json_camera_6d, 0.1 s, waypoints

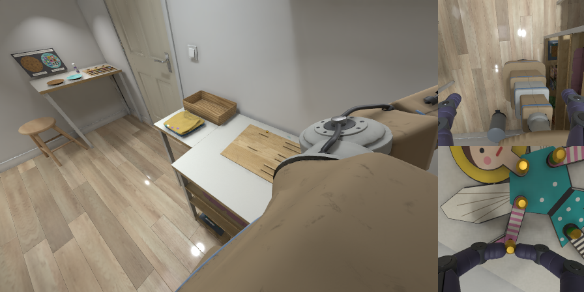R 594 157 614, 0 71 71, -4 71 -71, 8, tips 0 -14 130, 0 11 130. L -374 92 152, 0 71 71, 64 -54 54, 126, tips 0 75 146, 0 -74 147. Base. Head -50 45. Camera 583, 0 -71 -71
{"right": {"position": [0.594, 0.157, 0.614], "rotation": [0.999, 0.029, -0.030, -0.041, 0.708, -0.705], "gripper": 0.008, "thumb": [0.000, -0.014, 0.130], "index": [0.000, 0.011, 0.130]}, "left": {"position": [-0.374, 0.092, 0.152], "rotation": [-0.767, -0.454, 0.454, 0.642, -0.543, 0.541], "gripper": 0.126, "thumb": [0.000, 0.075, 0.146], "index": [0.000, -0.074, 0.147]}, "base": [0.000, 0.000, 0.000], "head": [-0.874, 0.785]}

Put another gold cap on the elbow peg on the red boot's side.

{"right": {"position": [0.590, 0.159, 0.617], "rotation": [0.999, 0.025, -0.020, -0.032, 0.708, -0.706], "gripper": 0.000, "thumb": [0.000, -0.009, 0.127], "index": [0.000, 0.003, 0.126]}, "left": {"position": [-0.374, 0.092, 0.152], "rotation": [-0.767, -0.454, 0.454, 0.642, -0.543, 0.541], "gripper": 0.126, "thumb": [0.000, 0.075, 0.146], "index": [0.000, -0.074, 0.147]}, "base": [0.001, 0.000, 0.000], "head": [-0.871, 0.785]}
